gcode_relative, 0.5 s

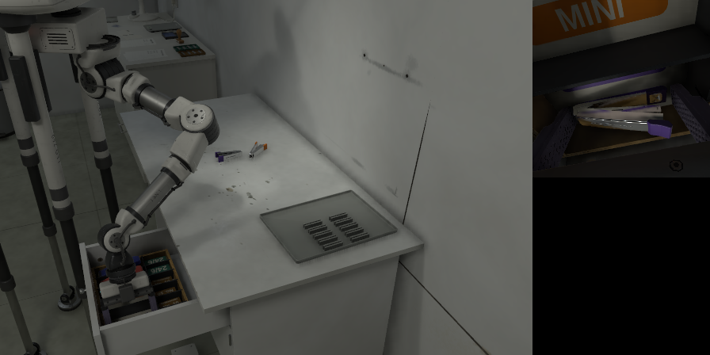R 438 -503 21, 21 -34 -92, 87 49 1, 96. Base. Camera 843 -1331 942, -8 86 -50, 100 9 0

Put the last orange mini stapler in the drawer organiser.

G91 G1 X-0.2 Y0.0 Z33.2
